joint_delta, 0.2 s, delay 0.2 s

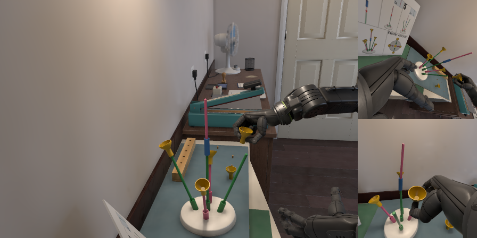R joints -26 17 -8 128 -27 -45 90, 424 -229 191, 62 31 -72, 63 -74 22, 4, tips 15 26 90, 16 47 92, 5 38 54, -9 35 49, -18 34 44. L joints -9 10 -4 106 71 -66 35, 397 50 191, -22 -96 -15, -88 13 45, 81, tips 13 10 103, 18 -89 104, 3 -90 105, -11 -90 102, -24 -88 86. Torso joints 891. Base. Camera 678 455 533, -12 -93 -36, -99 15 -5

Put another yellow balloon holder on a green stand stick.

R502449418486318527571496t500504498i501495498m500500500r500500500l501499500 L500500500502499500502500 T499 B500500500
